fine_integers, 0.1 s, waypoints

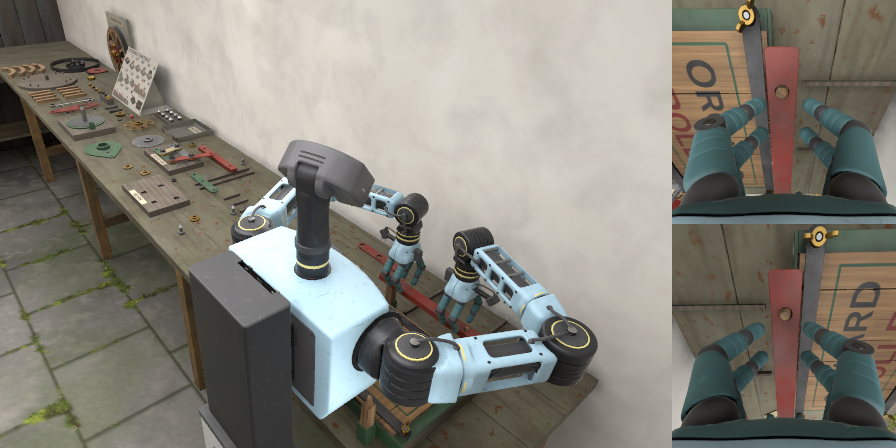R 427 -93 966, 0 0 -100, -100 1 0, 38, tips 18 -27 131, 19 27 131, -19 27 131, -19 -27 131. L 430 92 964, 0 0 -100, 100 -2 0, 37, tips 19 27 131, 19 -27 131, -19 -26 131, -19 27 131. Base. Camera -407 -583 1797, 56 64 -53, 76 -65 3
42749,-9302,96588,22103,-22315,-48,3812,1828,-2717,13090,1857,2716,13109,-1857,2736,13094,-1857,-2674,13085,42960,9152,96414,-22384,-22008,64,3713,1879,2671,13098,1857,-2662,13093,-1857,-2632,13062,-1857,2669,13068,0,0,0

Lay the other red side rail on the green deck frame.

45929,-8949,99658,22201,-22190,-20,3619,1828,-2617,13090,1857,2616,13109,-1857,2636,13094,-1857,-2674,13185,44689,10467,99812,-22261,-22188,9,3700,1879,2594,13093,1857,-2662,13193,-1857,-2632,13162,-1857,2669,13168,-22,-2,0
